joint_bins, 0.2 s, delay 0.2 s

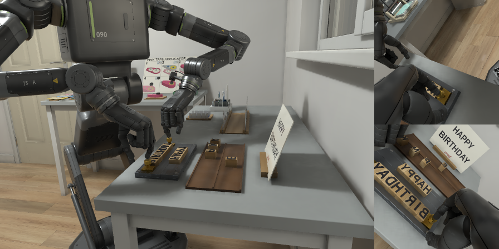R joints 37 44 -60 112 47 -54 7, 402 -100 56, 1 0 -100, 63 78 1, 13, tips 15 27 124, 15 68 125, 6 43 74, -10 40 66, -22 39 60. L joints 56 51 -91 122 62 -40 -10, 292 80 56, 0 -1 -100, -15 99 -1, 13, tips 15 -27 124, 15 -68 126, 7 -43 74, -10 -40 66, -21 -39 60. Torso joints 313. Base. Camera 992 -376 292, -78 57 -25, 60 80 -4

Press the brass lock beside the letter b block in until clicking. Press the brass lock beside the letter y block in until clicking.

130 123 124 121 126 131 128 36 128 128 128 128 127 128 128 128 128 128 128 128 128 128 128 126 122 128 123 124 128 130 36 128 128 128 128 130 127 128 128 128 128 128 128 128 128 128 128 128 128 128
